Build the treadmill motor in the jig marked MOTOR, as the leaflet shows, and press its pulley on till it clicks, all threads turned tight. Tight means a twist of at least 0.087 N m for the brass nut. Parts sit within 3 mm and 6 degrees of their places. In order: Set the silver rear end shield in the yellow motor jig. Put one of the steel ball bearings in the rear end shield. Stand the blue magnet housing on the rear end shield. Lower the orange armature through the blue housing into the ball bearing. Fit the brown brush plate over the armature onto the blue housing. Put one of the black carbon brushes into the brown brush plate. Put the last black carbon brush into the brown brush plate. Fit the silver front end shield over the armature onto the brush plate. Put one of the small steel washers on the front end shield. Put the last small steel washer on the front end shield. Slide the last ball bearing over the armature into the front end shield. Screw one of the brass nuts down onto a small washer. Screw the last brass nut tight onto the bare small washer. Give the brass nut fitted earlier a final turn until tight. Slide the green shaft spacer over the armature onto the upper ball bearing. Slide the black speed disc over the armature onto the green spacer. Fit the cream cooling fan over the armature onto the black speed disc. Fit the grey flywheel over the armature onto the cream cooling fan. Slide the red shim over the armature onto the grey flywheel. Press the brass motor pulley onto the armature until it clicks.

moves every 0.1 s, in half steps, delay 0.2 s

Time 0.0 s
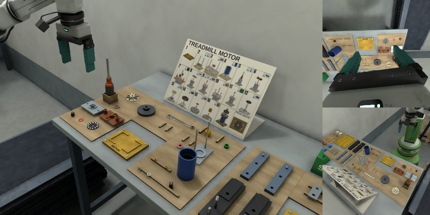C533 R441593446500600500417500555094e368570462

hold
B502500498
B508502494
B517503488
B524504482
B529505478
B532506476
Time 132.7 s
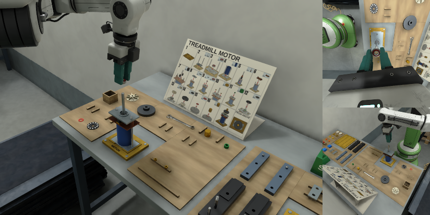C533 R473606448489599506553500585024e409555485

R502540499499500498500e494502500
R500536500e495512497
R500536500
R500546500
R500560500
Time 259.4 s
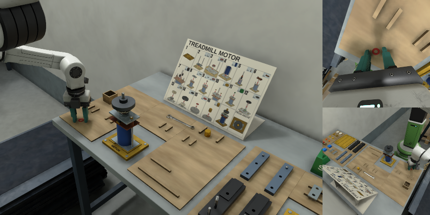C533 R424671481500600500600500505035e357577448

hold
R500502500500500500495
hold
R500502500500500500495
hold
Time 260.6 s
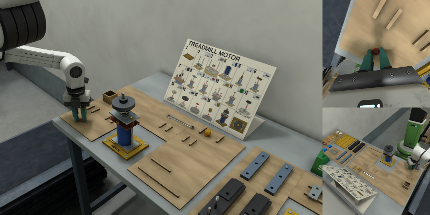C533 R424670481500600500600500505021e357577448

R547406467
R564410456
R573416449
R575416449
R575418449
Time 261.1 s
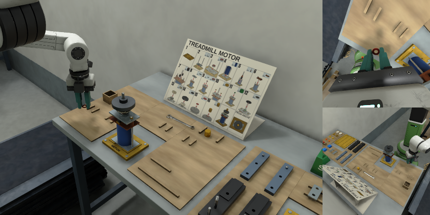C533 R433648475500600500600500505021e357567453

R575418449
R573418449
R573418449
R575418449
R575418449
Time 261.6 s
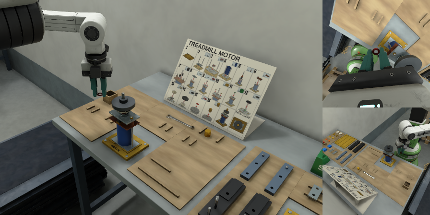C533 R453626462500600500600500505021e371563467

R571426450
R564442454
R543482471
R519516488e525506507
R503522497
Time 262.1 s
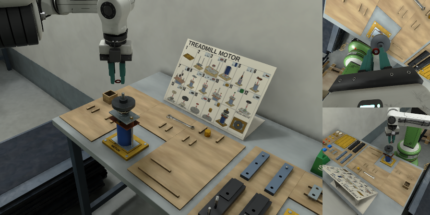C533 R471607449500600500600500505021e396556482

hold
R500502500
hold
hold
R500514500
R500528500
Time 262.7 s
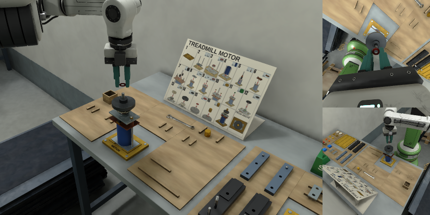C533 R474609447500600500600500505021e400557483

R500534500
R500532500
R500530500
R500528500
R500524500
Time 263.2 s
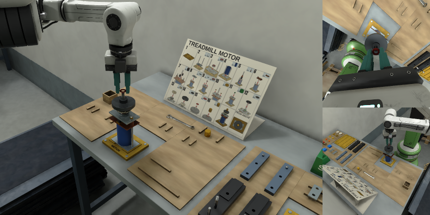C533 R474616447500600500600500505021e399561482

R500520500
R499512498
hold
hold
hold
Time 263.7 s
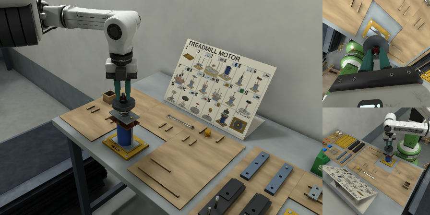C533 R474622447500600500600500505021e398565481

R500500500500500500510
R500500500500500500509
hold
hold
hold
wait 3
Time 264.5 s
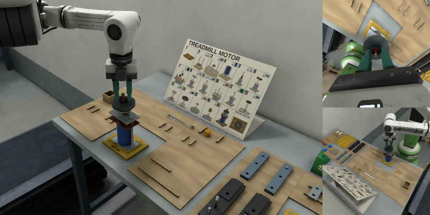C533 R474622447500600500600500505030e398565481

R500478500
R502458499
R518442503500496500500
R538446508500492500506
R565488514500486500500
R587536518500480500500
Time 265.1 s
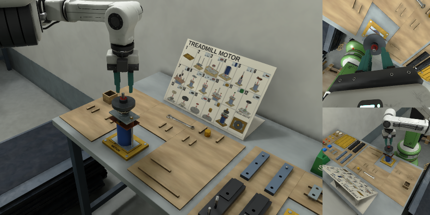C533 R476613448500600500600500507030e400561482

R597564519500478500500e587532506
R597568519502478499500
R597568519502478499500
R598568521499478498500
R598568521499478498500
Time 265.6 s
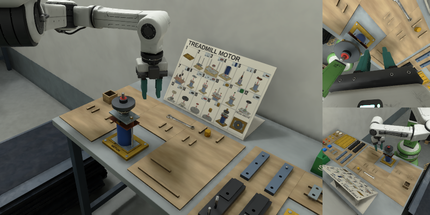C533 R499624452499600500597501524036e421565485

R596568522501478498500
R597568519502478499500
R598568521502478499500e585526471
R598568521501478498500e586522466
R596566522501478498500
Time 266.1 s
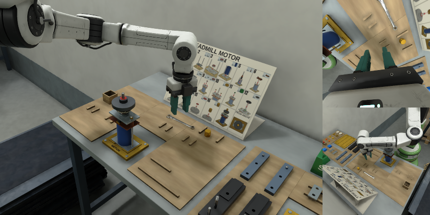C533 R525642458499600500590501543036e443575480

R591564519501480498500
R582558517501482498500
R563544515501486498500
R543530510502490499500
R521514506
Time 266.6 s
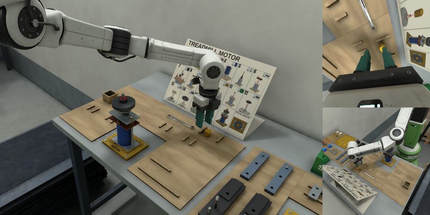C533 R548658462500600500581501559036e466581468

R507504502
R501500502499500498500
R500500500
hold
R500508500
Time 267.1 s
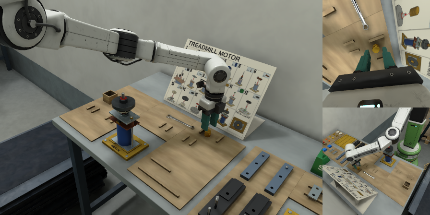C533 R552661464500600500579500561036e472582464

R500526500
R499534498
R500530500
R499518502
hold
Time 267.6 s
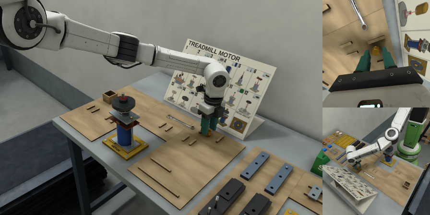C533 R552666463500600500579500561036e473584463

hold
R500500500500500500464
hold
hold
hold
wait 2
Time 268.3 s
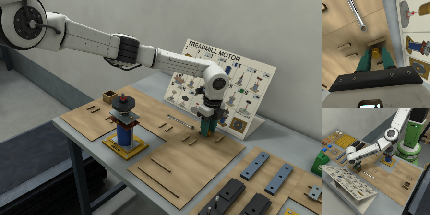C533 R552668464500600500579500561029e473585462

hold
hold
R499478498
R498452499e490476522
R482424497e471466538
R460410493e451464548
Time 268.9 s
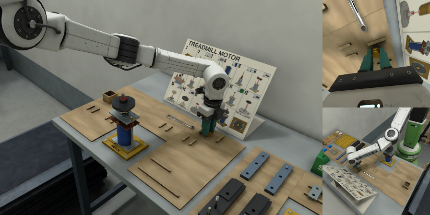C533 R552667464500600500579500561022e473585462

R431410487
R411420482
R400426479
R398426478
R398426480e412472534
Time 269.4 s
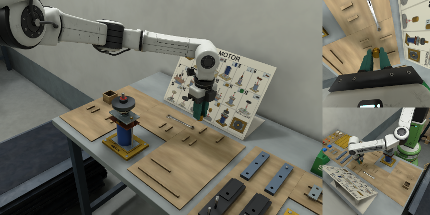C533 R539646461501600500579499561022e458577474

R398426480e415468529
R398428480e415470523
R398428478
R398426478
R400426479
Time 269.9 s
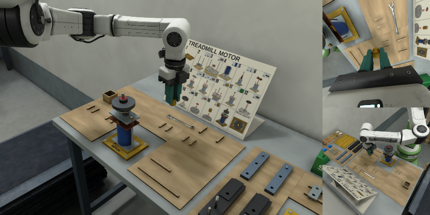C533 R513627456501600500579499561022e434570483

R401426481e417438510
R400428479e414426506
R402434479e413442496
R413448482
R442486488
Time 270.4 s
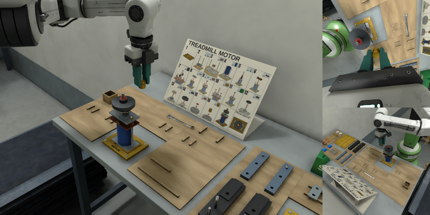C533 R486608451500600500579499561022e412558485

R476518495
R495522497
R500508500
R500500500
hold
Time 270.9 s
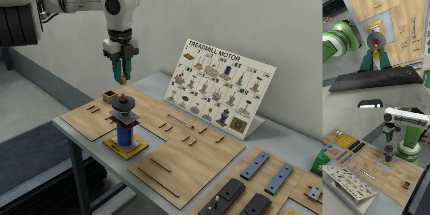C533 R474605448500600500579500561022e400557483

hold
R500520500
R500540500
R501544502
R501538502
R500536500
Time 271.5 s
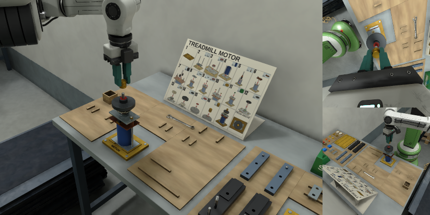C533 R474609448500600500579500561022e399559482

R499532498
R499518498
hold
R500502500
hold
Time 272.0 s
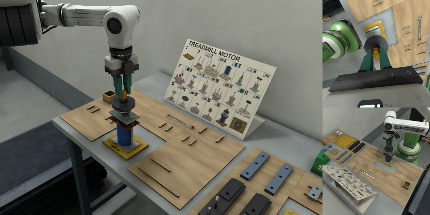C533 R474618448500600500579500561022e398565481

hold
R500506500
R500510500
R500514500
R500518500
hold
R500518500
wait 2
R500510500
R500504500
R500500500
R500494500
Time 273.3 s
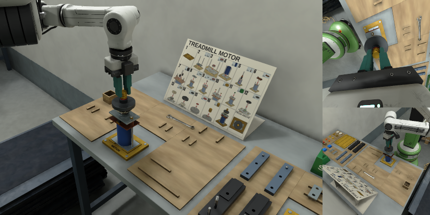C533 R474618448500600500579500561022e398565480

hold
hold
R500494500502500499514
hold
R500496500500500500500
hold
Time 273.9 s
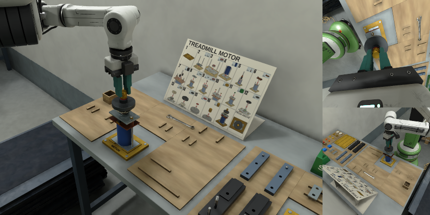C533 R474618448500600500579500561022e398565480

hold
hold
R499496498
R499480498
R499458498e505470509
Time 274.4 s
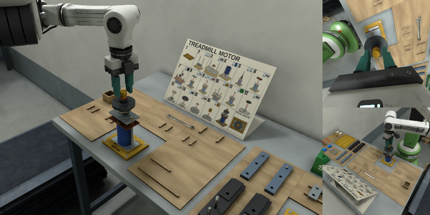C533 R474617448500600500579500561036e398565481

R497434497e506452513
R491416492e505448511
R478416475e502468506
R465426458e501494502
R463450459e498504499
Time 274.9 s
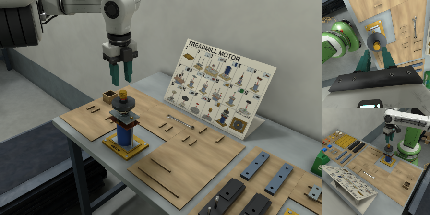C533 R473604447500600500579500561036e399556483

R470470467
R482488482
hold
hold
R499500498
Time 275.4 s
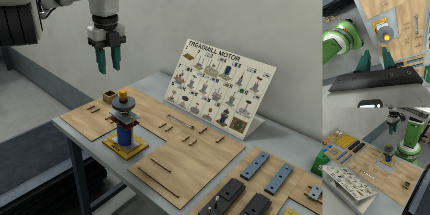C533 R465592439500600500579500561036e398554483

hold
hold
hold
hold
hold
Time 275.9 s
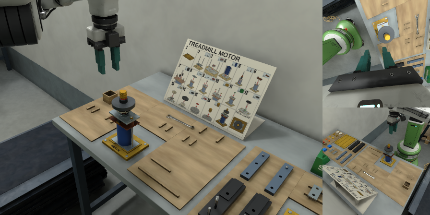C533 R465593439500600500579500561036e398554483

hold
hold
hold
hold
hold
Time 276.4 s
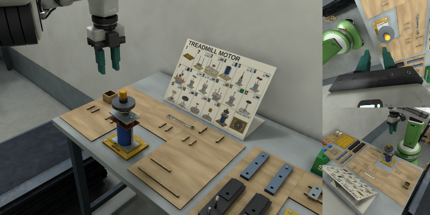C533 R465593439500600500579500561036e398554483

done
